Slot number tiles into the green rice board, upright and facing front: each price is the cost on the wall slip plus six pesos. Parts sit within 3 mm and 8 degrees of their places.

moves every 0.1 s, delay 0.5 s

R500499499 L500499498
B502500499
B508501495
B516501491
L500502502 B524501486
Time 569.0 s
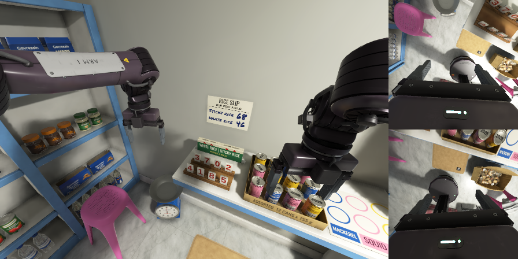C532 R558578307500600500599500488110e602503245 L454582365500600500599500488110e425509294

B531501482
R500501501 B537502479
B542502477
B545502475
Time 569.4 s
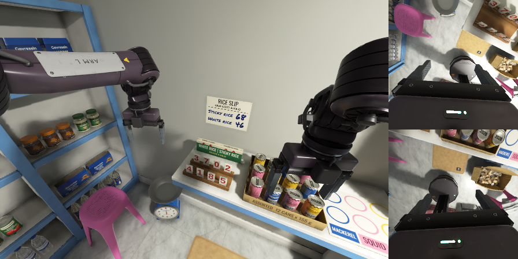C532 R558578308500600500599500488110e602503246 L454582365500600500599500488110e425509294

B546502474
B546502473
B545502473
B543502475
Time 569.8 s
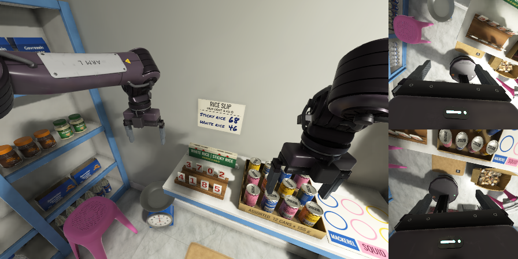C532 R558578308500600500599500488110e601503244 L454583366500600500599500488110e425509292

B540502477
B535502480
B529502484
B521501488
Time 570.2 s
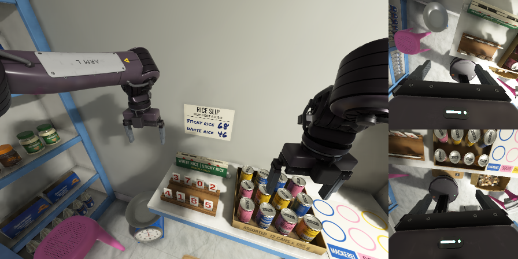C532 R558578307500600500599500488110e602503244 L454583365500600500599500488110e425509291

B514501492
L499498496 B506500496
hold
hold
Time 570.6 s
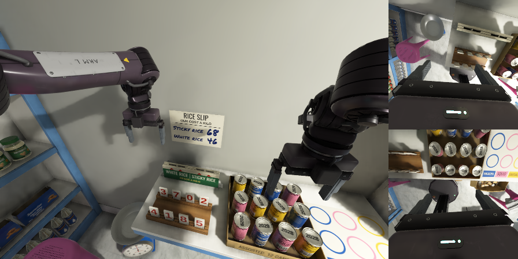C532 R558578307500600500599500488110e602503244 L454583365500600500599500488110e425509293

hold
hold
hold
hold
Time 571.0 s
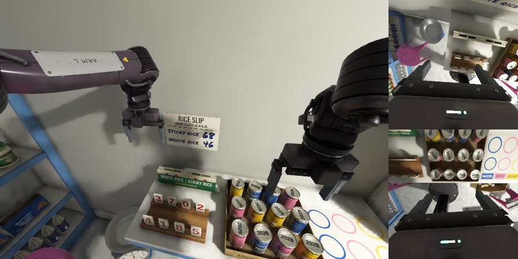C532 R558578307500600500599500488110e602503244 L454582364500600500599500488110e425508293

R500499498
hold
hold
L500505489500508500460
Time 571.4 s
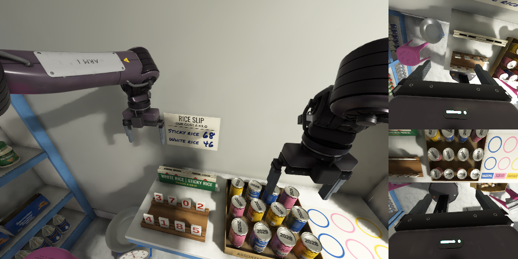C532 R558578307500600500599500488110e602503246 L454582365500600500599500488110e425509294

L501510481500515500460
L500512477500518500460
L500512476500518500500
L501513475500518500460
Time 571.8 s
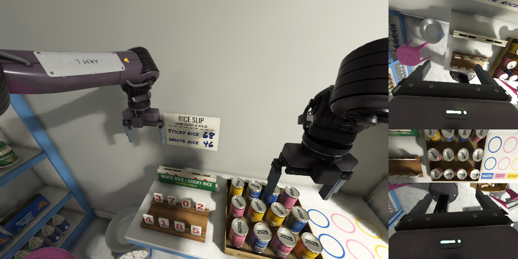C532 R558578307500600500599500488110e602503245 L454582365500600500599500488110e425509294

L501513476500518499460
L501514477500518499460e488500493
L501515478500518500466
L501516478500518500500
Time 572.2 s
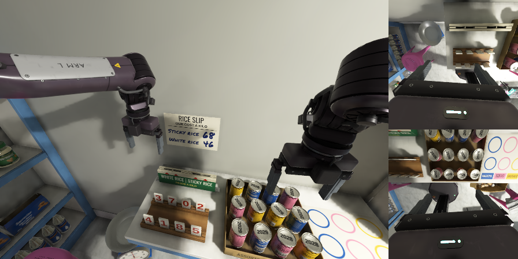C532 R558578307500600500599500488110e602503245 L454587357500600500594500467100e419508291

L501517479500518500500e488508500
L500517480500517500500e487512502
L500518481500517500500e489511502
L501519481500518500500
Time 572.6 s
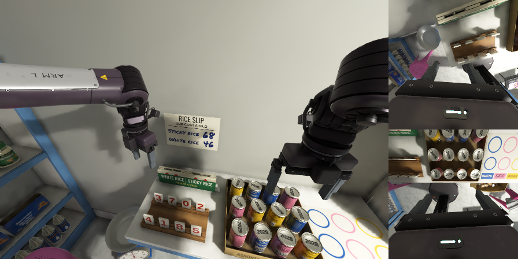C532 R558578307500600500599500488110e602503245 L454592349500600500583500445070e411509287

L501520482500518500500e492511503
L501521484500518500500e491516506
L501522486500518500500e492518508
L500523488500518500500e493518508
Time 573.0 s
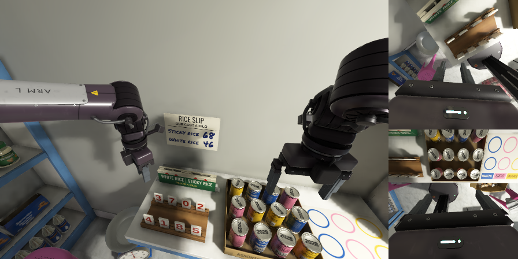C532 R558578307500600500599500488110e602503245 L455601339500600500563500422036e405511286

L500524489500517500500e496514507
L500524490500517500500e497515508
L500524492500518500500e497518509
L500525494500518500500e498520510
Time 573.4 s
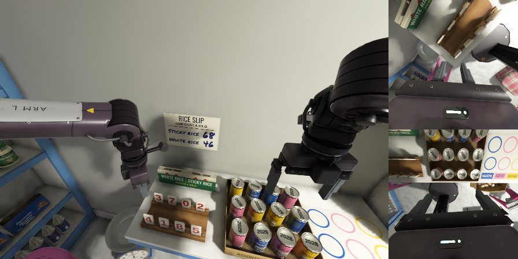C532 R558578307500600500599500488110e602503245 L455611332500600500539500408036e400517286

L500526496500518500500e499520510
L500526497500518500500e502516510
L500525498500516500500e501516509
L500525499500510500500e500519509
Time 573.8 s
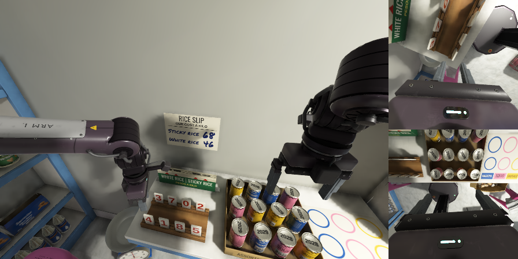C532 R558578307500600500599500488110e602503245 L455620328500600500516500401036e398524289

L500525499e500519508
L500522499e501518507
L500516499e500517505
L500508499
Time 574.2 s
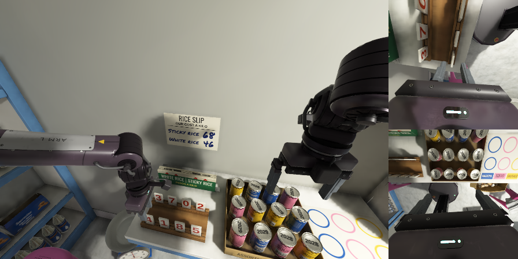C532 R558578307500600500599500488110e602503245 L455633326500600500485500401036e397532293

L500502499
hold
hold
hold
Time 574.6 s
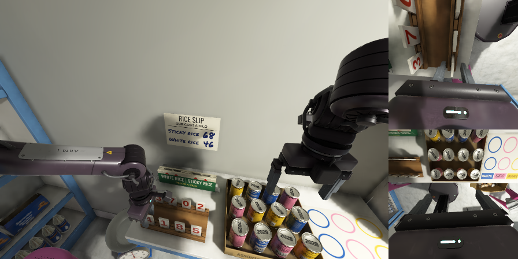C532 R558578307500600500599500488110e602503245 L456644326500600499479499402036e397540296

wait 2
L500499498
hold
L500499499
hold
L500499500500500500464
hold
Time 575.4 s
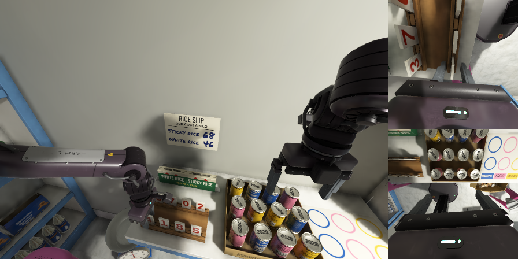C532 R558578307500600500599500488110e602503245 L456645326500600500479500402036e397542297

L500500500501500499500
L500500500
hold
hold
hold
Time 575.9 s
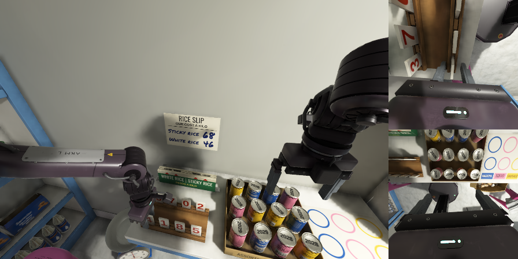C532 R558578307500600500599500488110e602503245 L455645326500600500479500402036e397542297

hold
hold
hold
hold
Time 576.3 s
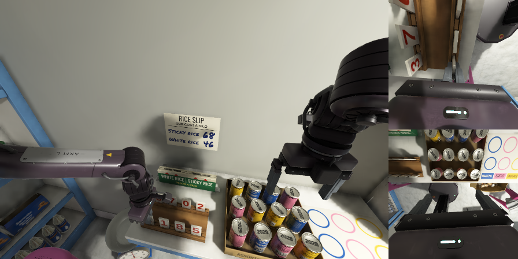C532 R558578307500600500599500488110e602503245 L456645327501600500479500402005e396542296

hold
L500497499
L500486499
L501473500
L508464504
L518459508
L530465513e528481514
L541476516e539484520
L546484519e544490522
L548489520e548489519
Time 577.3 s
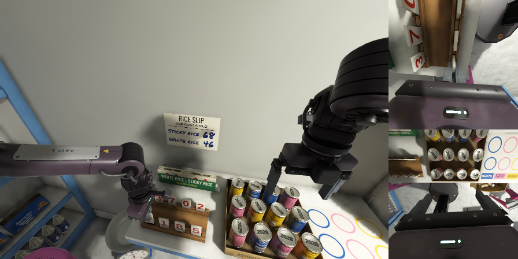C532 R558578307500600500599500488110e602503245 L456639327501600501479501402005e395540295

L547493521e552488516
L545494523e552494513
L543496527e551503512
L541498530e552506509
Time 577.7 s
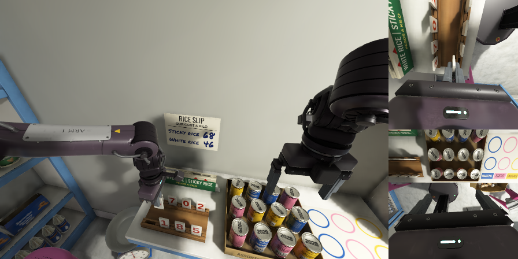C532 R558578308500600500599500488110e602503246 L468625333500600500479500402005e405533300

L537500533
L532502535
L524504535
L515504531
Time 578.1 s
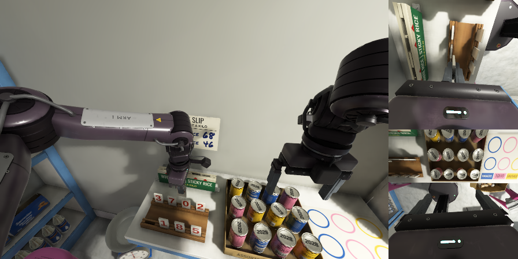C532 R558578307500600500599500488110e602503245 L488621342500600500479500402005e427528307

L508504525
L503503519
L500501510
hold
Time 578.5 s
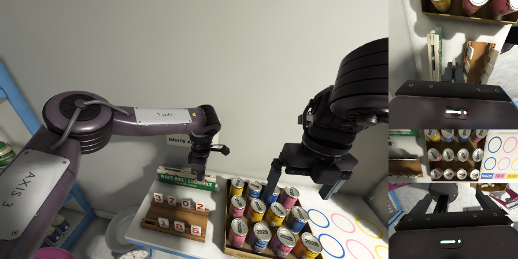C532 R558578307500600500599500488110e602503245 L505622357500600500479500402005e450532309

hold
hold
hold
hold
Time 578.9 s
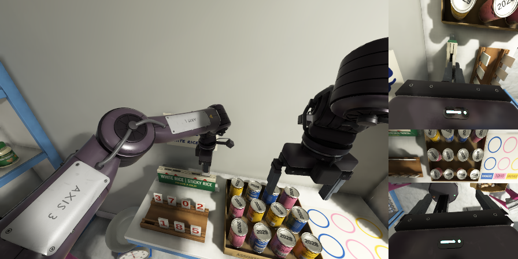C532 R558578307500600500599500488110e601503245 L511624369501600500479500402005e465539308

L497500498
L496500497
hold
hold
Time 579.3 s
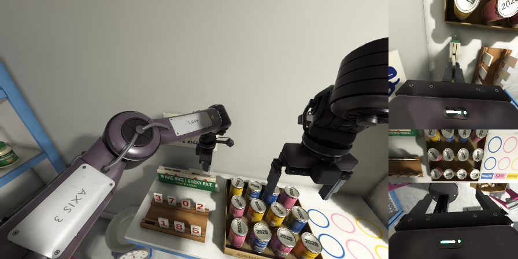C532 R558578307500600500599500488110e601503245 L511624370501600500479500402005e467540308

hold
hold
L499501498
L500504497
L500505497499500499500
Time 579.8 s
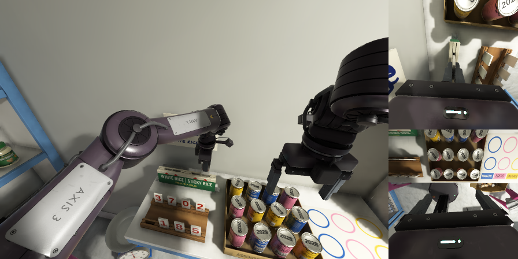C532 R558578307500600500599500488110e601503245 L510624370501600500479501402005e466540308

L499505498
L498505499
L498505498
L498505498
L498505498
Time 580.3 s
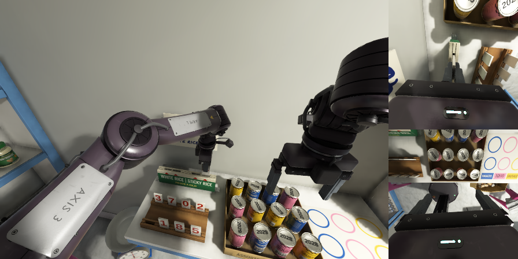C532 R558578307500600500599500488110e601503245 L511625369500600500479500402005e466540308

L498505498
L498505498
L499505498
L499503498
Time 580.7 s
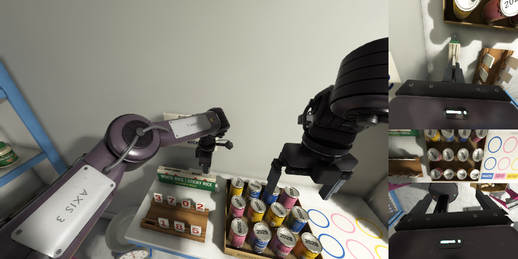C532 R558578307500600500599500488110e601503245 L511627369501600499479500402005e466542308

L498501497
hold
hold
L498501498500500500531
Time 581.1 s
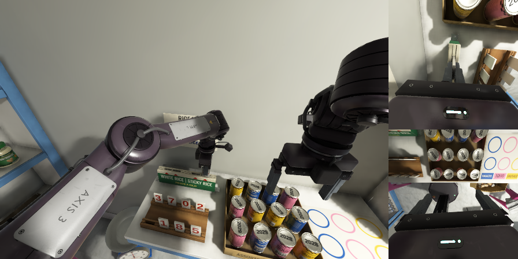C532 R558578307500600500599500488110e602503245 L511630370501600499479500402005e466544309

hold
hold
hold
hold
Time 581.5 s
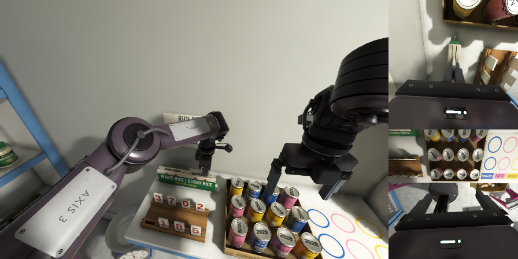C532 R558578307500600500599500488110e601503245 L511630370501600500479500402005e466544309

hold
L499496498
L499485498
L497474497
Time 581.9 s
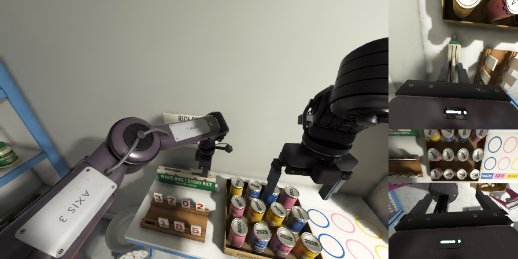C532 R558578307500600500599500488110e601503245 L511631369501600500479500402028e466544309

L489467492
L479467485
L466480478499500501500e455475501
L458497473e447482500
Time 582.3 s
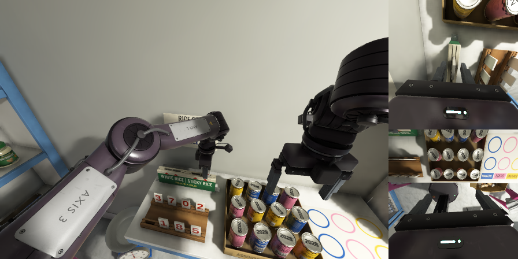C532 R558578307500600500599500488110e601503245 L511630369501600500479500402036e466544309

L457508471500500500500
L458513471
L460519471
L462524473
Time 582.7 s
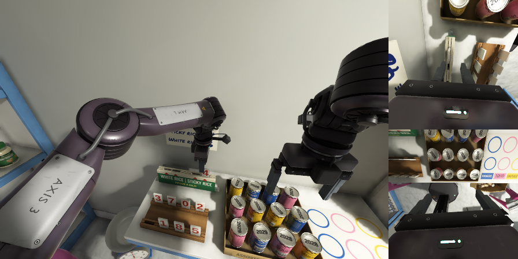C532 R558578307500600500599500488110e601503245 L505616366501600500479500402036e458534309

L469531478
L477536484499500501500
L487536491e496515504
L496532496
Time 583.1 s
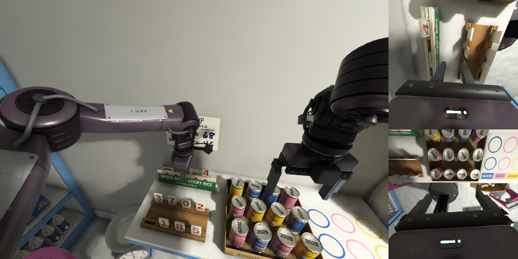C532 R558578307500600500599500488110e602503245 L489620355501600500479500402036e433529308

L500525498
L500518499
L499509499
hold
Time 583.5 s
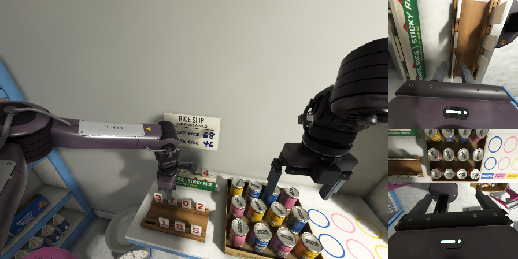C532 R558578307500600500599500488110e602503245 L475635346500600499479499402036e419535307

L500499499
hold
hold
hold
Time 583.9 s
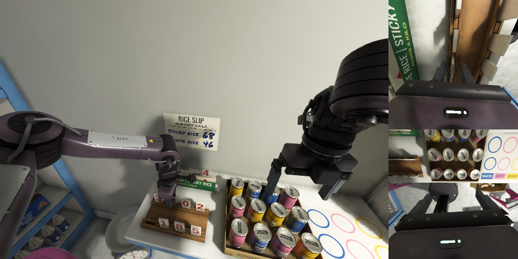C532 R558578307500600500599500488110e602503245 L474646345500600499479499402036e419540308

L500499500
L501499500
hold
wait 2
L500499499501500500464
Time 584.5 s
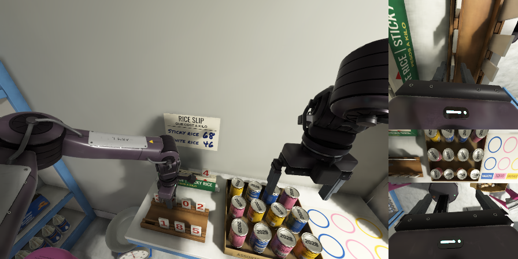C532 R558578307500600500599500488110e602503245 L474646345500600499479499402036e420541309

hold
L499499499500500500500
hold
hold
hold
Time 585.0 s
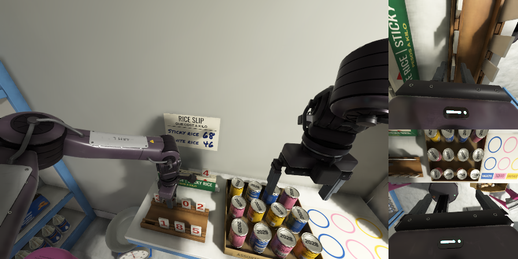C532 R558578307500600500599500488110e602503245 L475646345500600499479499402036e420541309

hold
hold
L500492499
L500480499
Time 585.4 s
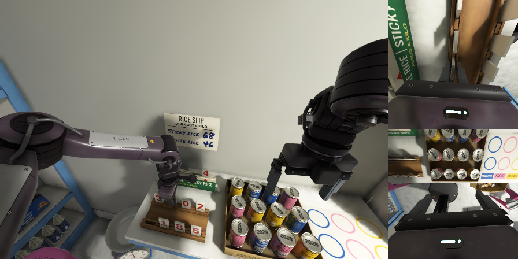C532 R558578307500600500599500488110e602503245 L475646345500600500479500402008e420541309

L503467502
L509457508e509479496
L519458514e523480500
L531467520
L539478525
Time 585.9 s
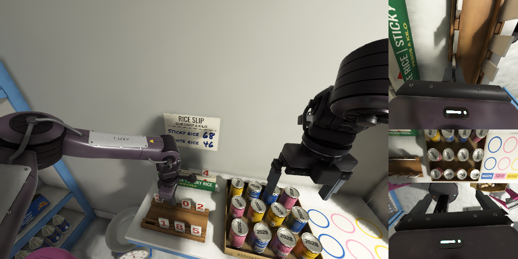C532 R558578307500600500599500488110e602503245 L475644345500600500479500402005e420540308

L540488528
L534495529501500500500
L523501530
L513504527
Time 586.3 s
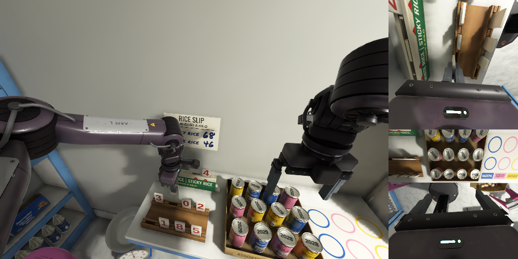C532 R558578307500600500599500488110e602503245 L478630348500600500479500402005e423532307

L506505522
L502503515
hold
hold
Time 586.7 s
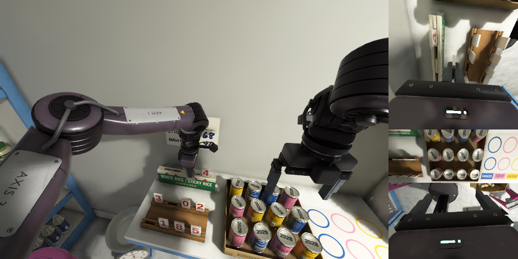C532 R558578307500600500599500488110e602503245 L494622360499600499479499402005e444533310

hold
hold
hold
L498500498
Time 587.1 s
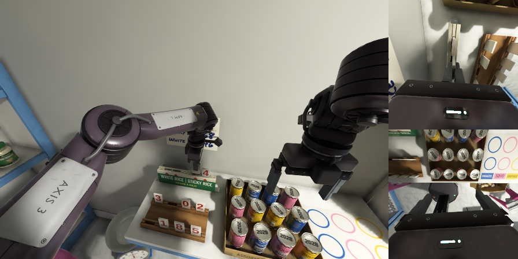C532 R558578307500600500599500488110e602503245 L500624371499600500479500402005e458539310

hold
hold
L498499498
hold
L498500498
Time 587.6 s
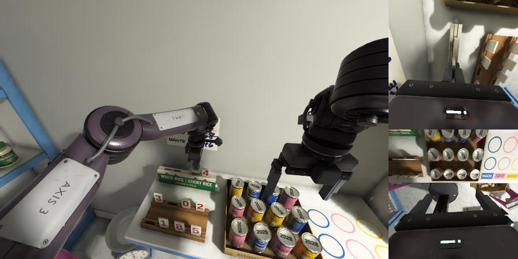C532 R558578307500600500599500488110e602503245 L500624372500600500479500402005e458539310

L498502498
L498504499
L498505499
L498505498
L498505498
L499505499
